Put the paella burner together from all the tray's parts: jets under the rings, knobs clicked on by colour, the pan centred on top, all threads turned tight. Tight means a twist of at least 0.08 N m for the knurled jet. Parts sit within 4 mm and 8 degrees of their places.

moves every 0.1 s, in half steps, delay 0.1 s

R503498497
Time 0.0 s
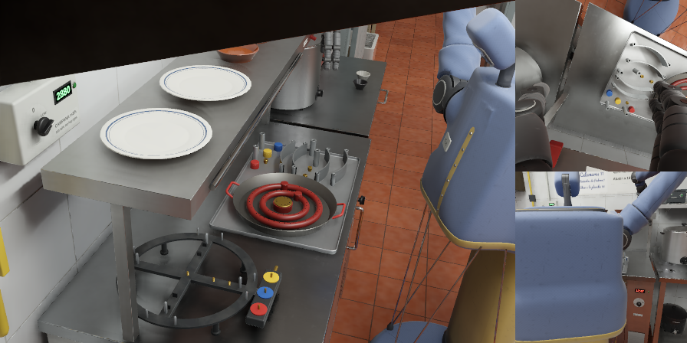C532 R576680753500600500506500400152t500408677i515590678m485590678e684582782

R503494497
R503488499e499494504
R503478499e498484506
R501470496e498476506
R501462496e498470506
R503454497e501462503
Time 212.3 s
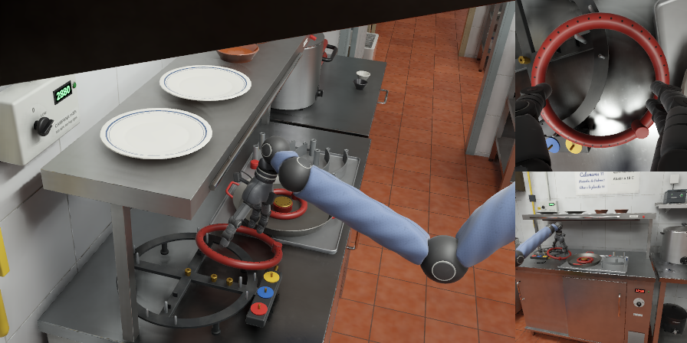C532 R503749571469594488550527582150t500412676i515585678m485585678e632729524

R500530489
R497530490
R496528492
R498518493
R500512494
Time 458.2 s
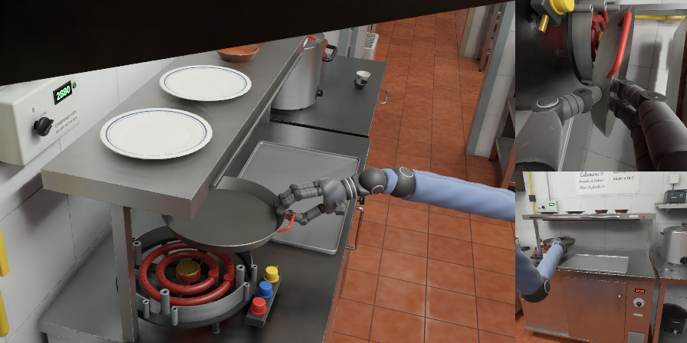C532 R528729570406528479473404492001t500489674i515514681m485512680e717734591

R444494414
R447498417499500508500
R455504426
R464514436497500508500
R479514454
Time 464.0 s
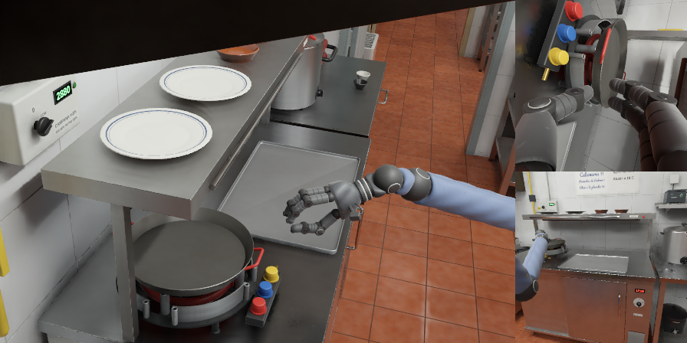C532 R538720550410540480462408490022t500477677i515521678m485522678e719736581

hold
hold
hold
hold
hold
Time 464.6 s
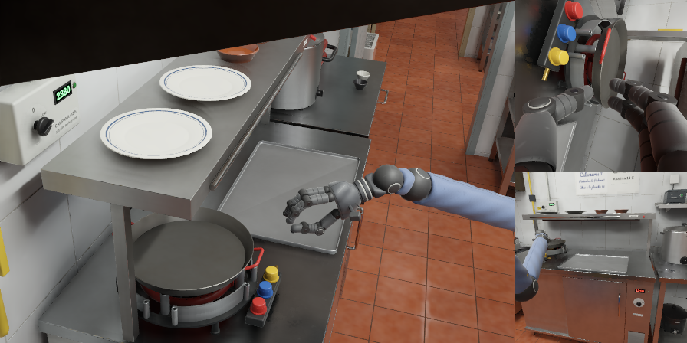C532 R538720550410540480462408490022t500477677i515521678m485522678e719736581

done
